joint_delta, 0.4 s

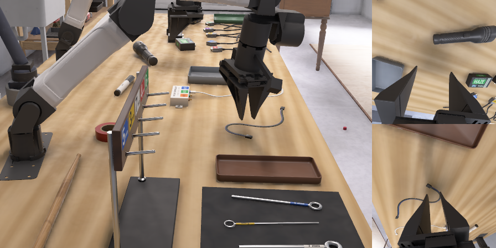R joints 6 50 46 90 81 -100, 515 -271 61, -11 14 -98, -96 -28 7, 27. L joints 2 24 79 77 92 1, 396 295 105, 0 3 -100, 1 100 3, 75. Camera 282 -1136 435, 11 91 -41, 99 -11 1

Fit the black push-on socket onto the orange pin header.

R497534499484497409500
